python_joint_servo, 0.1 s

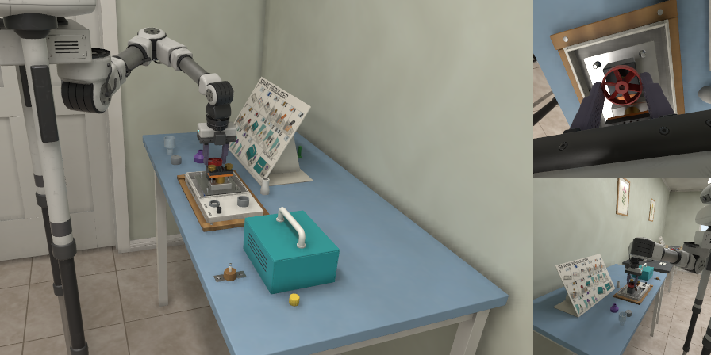R joints -48 104 97 132 87 85 18, 588 -73 934, 3 16 -99, 98 -19 0, 46. Torso joints 676. Base. Camera -13 -1290 1490, 50 76 -41, 85 -52 7
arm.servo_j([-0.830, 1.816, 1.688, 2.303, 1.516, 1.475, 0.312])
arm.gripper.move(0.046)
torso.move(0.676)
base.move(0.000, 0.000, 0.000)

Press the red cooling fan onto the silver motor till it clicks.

arm.servo_j([-0.828, 1.812, 1.695, 2.302, 1.523, 1.473, 0.311])
arm.gripper.move(0.036)
